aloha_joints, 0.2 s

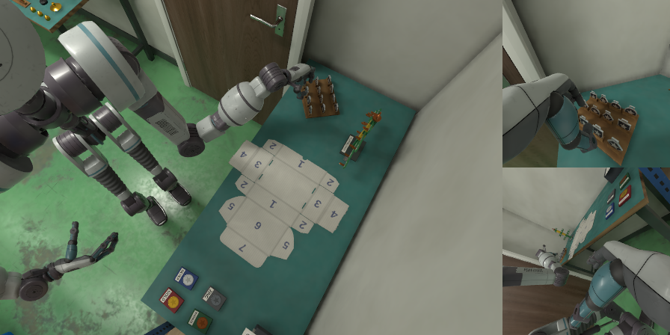R joints -6 80 -30 120 164 -46 -38, 236 -210 85, -56 83 -3, 81 53 -26, 119, tips 21 -14 152, 30 130 154, 6 130 155. L joints 33 6 68 116 -19 -74 41, 332 828 106, 33 28 -90, 33 -93 -16, 28, tips 24 -24 135, 25 -88 135, 8 -55 93. Torso joints 481. Base. Camera 739 139 1183, -26 22 -94, 67 75 0
[0.581, 0.097, 1.178, 2.029, -0.337, -1.299, 0.722, 0.23, 0.024, -0.024, 0.135, 0.025, -0.088, 0.135, 0.008, -0.055, 0.093, -0.104, 1.398, -0.530, 2.093, 2.860, -0.802, -0.671, 1.00, 0.021, -0.014, 0.152, 0.030, 0.130, 0.154, 0.006, 0.130, 0.155, 0.481, 0.000, 0.000, 0.000]

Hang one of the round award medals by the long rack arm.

[0.615, 0.038, 1.209, 2.050, -0.403, -1.237, 0.825, 0.13, 0.024, -0.033, 0.133, 0.026, -0.078, 0.135, 0.008, -0.055, 0.093, -0.104, 1.398, -0.530, 2.093, 2.860, -0.801, -0.671, 1.00, 0.021, -0.014, 0.152, 0.030, 0.130, 0.154, 0.006, 0.130, 0.155, 0.481, 0.000, 0.000, 0.000]
